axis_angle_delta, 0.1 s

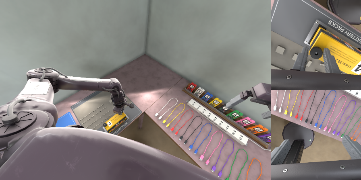R 418 -325 1256, 0 0 -100, 0 -100 0, 110. L 371 227 907, 0 0 -100, -100 5 0, 31. Base. Head 20 54. Camera 124 25 1609, 54 20 -82, 34 -94 0

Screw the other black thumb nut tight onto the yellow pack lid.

right position: 0.0 0.0 0.0; rotation: -0.23 -0.97 -0.04 0.1
left position: 0.0 0.0 -0.1; rotation: 0.01 -0.01 1.00 28.5
base: 0.0 0.0 0.0
